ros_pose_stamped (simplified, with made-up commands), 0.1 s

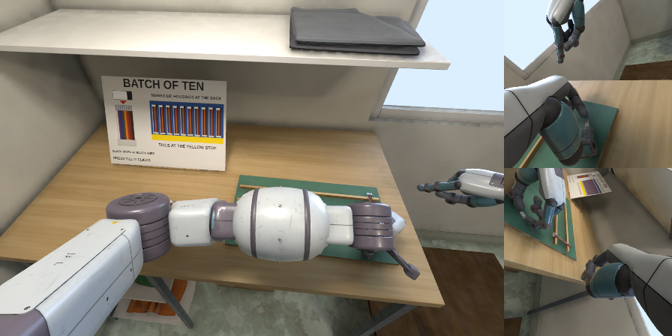R 616 -555 92, 41 -10 -90, 57 80 18, 0, tips 45 96 117, 40 131 153, 8 50 80. L 517 -336 10, 5 -6 -100, -65 75 -8, 9, tips 24 -38 133, 26 -79 136, 9 -55 93. Base. Head 0 46. Camera 203 0 631, 70 0 -72, 0 -100 0
right_pose: {position: {x: 0.6164, y: -0.5547, z: 0.0920}, orientation: {x: 0.316, y: 0.923, z: 0.021, w: 0.217}}
right_gripper: {position: 0.0000}
right_thumb: {thumb_x: 0.0447, thumb_y: 0.0955, thumb_z: 0.1174}
right_index: {index_x: 0.0396, index_y: 0.1306, index_z: 0.1533}
right_middle: {middle_x: 0.0076, middle_y: 0.0500, middle_z: 0.0801}
left_pose: {position: {x: 0.5172, y: -0.3361, z: 0.0097}, orientation: {x: -0.350, y: 0.936, z: -0.035, w: 0.013}}
left_gripper: {position: 0.0092}
left_thumb: {thumb_x: 0.0240, thumb_y: -0.0376, thumb_z: 0.1333}
left_index: {index_x: 0.0262, index_y: -0.0795, index_z: 0.1355}
left_middle: {middle_x: 0.0085, middle_y: -0.0549, middle_z: 0.0926}
base: {forward: 0.0000, left: 0.0000, turn_left: 0.000}
head: {pan: -0.001, tilt: 0.798}

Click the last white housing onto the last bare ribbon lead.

right_pose: {position: {x: 0.6163, y: -0.5543, z: 0.0922}, orientation: {x: 0.315, y: 0.924, z: 0.020, w: 0.217}}
right_thumb: {thumb_x: 0.0445, thumb_y: 0.0956, thumb_z: 0.1177}
right_index: {index_x: 0.0403, index_y: 0.1355, index_z: 0.1510}
right_middle: {middle_x: 0.0076, middle_y: 0.0500, middle_z: 0.0800}
left_pose: {position: {x: 0.5172, y: -0.3359, z: 0.0066}, orientation: {x: -0.350, y: 0.936, z: -0.036, w: 0.014}}
left_gripper: {position: 0.0091}
left_thumb: {thumb_x: 0.0242, thumb_y: -0.0380, thumb_z: 0.1334}
left_middle: {middle_x: 0.0085, middle_y: -0.0550, middle_z: 0.0923}
base: {forward: 0.0001, left: 0.0001, turn_left: 0.000}
